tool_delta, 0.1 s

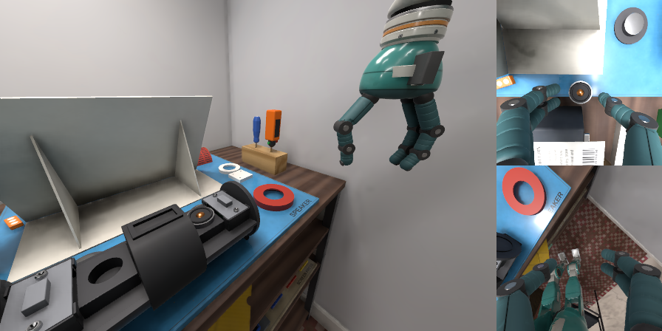R 201 91 252, 0 100 -1, 100 0 -7, 66, tips 0 -42 145, 12 41 147, -12 41 147. L -416 207 176, 11 99 10, 67 0 -74, 56, tips 0 37 146, 12 -36 146, -12 -37 146. Base. Head -9 23. Camera 1077, 0 39 92, 100 0 0

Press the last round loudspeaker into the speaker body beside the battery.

R500500500500500500501t500500500i500501500m500500500 L497501509500500500499t500500500i500500500m500500500 B500500500
